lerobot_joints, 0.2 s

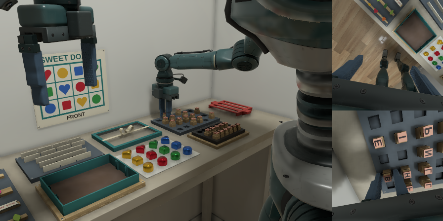R joints 23 43 -17 67 46 -85 -65, 454 -473 29, 0 0 -100, -87 49 0, 26. L joints 88 47 -83 120 -89 95 -107, 384 162 295, 0 0 -100, 0 -100 0, 110. Torso joints 508. Base. Camera 91 515 398, 32 -89 -32, -94 -34 -1
{"right_j1.pos": 23.1, "right_j2.pos": 42.9, "right_j3.pos": -16.8, "right_j4.pos": 66.6, "right_j5.pos": 45.6, "right_j6.pos": -84.9, "right_j7.pos": -65.3, "right_grip.pos": 24, "left_j1.pos": 87.6, "left_j2.pos": 46.9, "left_j3.pos": -83.1, "left_j4.pos": 119.8, "left_j5.pos": -88.9, "left_j6.pos": 95.2, "left_j7.pos": -107.2, "left_grip.pos": 100, "t1.pos": 507.9, "forward.pos": 0.0, "left.pos": 0.0, "turn_left.pos": 0.0}

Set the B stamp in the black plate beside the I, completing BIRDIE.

{"right_j1.pos": 23.1, "right_j2.pos": 42.9, "right_j3.pos": -16.8, "right_j4.pos": 66.6, "right_j5.pos": 45.6, "right_j6.pos": -84.9, "right_j7.pos": -65.3, "right_grip.pos": 2, "left_j1.pos": 87.6, "left_j2.pos": 46.9, "left_j3.pos": -83.1, "left_j4.pos": 119.8, "left_j5.pos": -88.9, "left_j6.pos": 95.2, "left_j7.pos": -107.2, "left_grip.pos": 100, "t1.pos": 507.9, "forward.pos": -0.1, "left.pos": -0.1, "turn_left.pos": 0.0}
